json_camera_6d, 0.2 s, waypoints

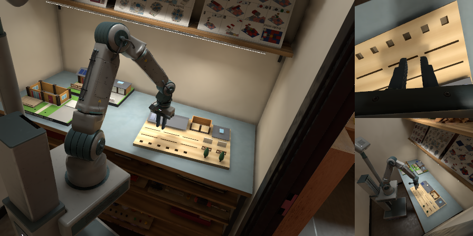R -85 39 1231, -14 82 55, -86 -38 33, 21. Base. Camera 854, 15 -82 -55
{"arm": {"position": [-0.085, 0.039, 1.231], "rotation": [-0.482, 0.428, -0.765, -0.864, -0.376, 0.335], "gripper": 0.021}, "base": [0.000, 0.000, 0.000]}

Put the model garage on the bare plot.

{"arm": {"position": [-0.086, 0.039, 1.232], "rotation": [-0.482, 0.427, -0.765, -0.864, -0.376, 0.335], "gripper": 0.021}, "base": [0.024, 0.001, 0.119]}
